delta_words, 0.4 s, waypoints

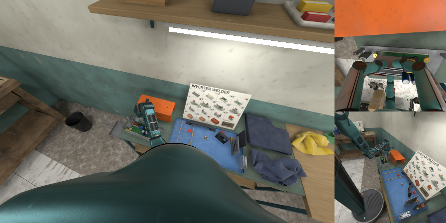R -195 748 415, -15 99 0, 62 9 -78, 22, tips 0 -15 148, 13 7 148, -24 14 153. Base. Camera 843, 0 84 54, 100 0 0

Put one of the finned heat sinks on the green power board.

R down 10 tipaway 0 close 15t500506497i489493493m526485486 B500500500
